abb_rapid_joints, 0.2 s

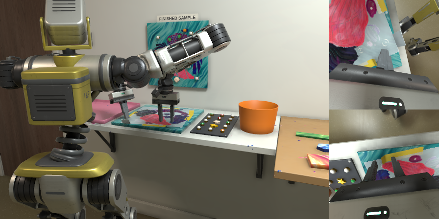R joints -26 115 9 136 -88 61 -114, 291 -302 51, 0 0 -100, 22 98 0, 40. L joints 91 4 -102 82 -70 67 -67, 379 -102 40, -23 -25 -94, -66 75 -4, 0. Torso joints 339. Base. Camera -869 -394 416, 96 8 -27, 8 -100 -2
T_ROB_R: MoveAbsJ [-25.9,114.6,8.8,136.3,-87.6,61.2,-114.3], vmax, fine, tool0;
T_ROB_R: g_MoveTo 39.7;
T_ROB_L: MoveAbsJ [91.1,3.5,-102.2,81.7,-69.5,67.3,-66.9], vmax, fine, tool0;
T_ROB_L: g_MoveTo 0.0;
Set_torso [338.8];
Set_base [0.0,0.0,0.0];

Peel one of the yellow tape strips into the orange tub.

T_ROB_R: MoveAbsJ [-29.0,114.9,9.1,135.9,-90.0,59.3,-113.2], vmax, fine, tool0;
T_ROB_L: MoveAbsJ [90.2,3.3,-102.8,81.3,-70.2,66.6,-67.2], vmax, fine, tool0;
